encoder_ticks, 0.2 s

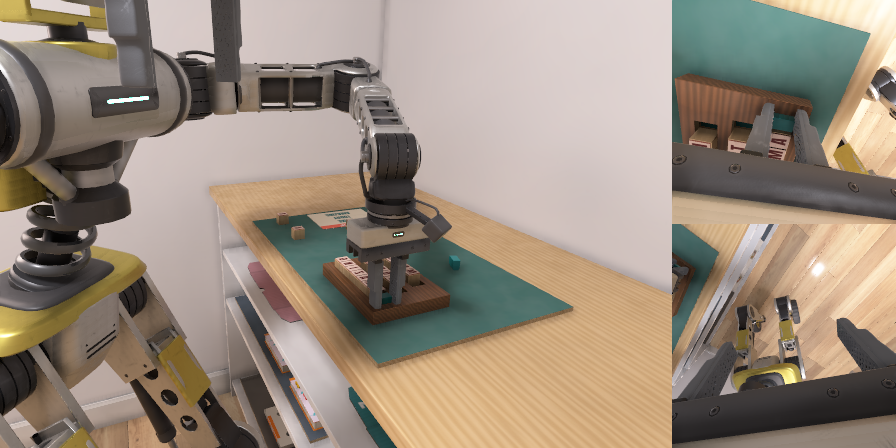R joints 150 44 -108 113 -42 98 -115, 301 -163 361, 0 0 -100, 0 -100 0, 110. L joints 92 33 -106 103 -92 75 20, 423 112 43, 0 0 -100, -77 -64 0, 23. Torso joints 368. Base. Camera 499 -483 365, -24 91 -33, 97 26 2
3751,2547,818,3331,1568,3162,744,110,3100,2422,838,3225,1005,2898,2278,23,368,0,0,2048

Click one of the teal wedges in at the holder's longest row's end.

3751,2548,818,3333,1567,3161,745,110,3104,2420,839,3224,1008,2904,2277,0,368,0,0,2048
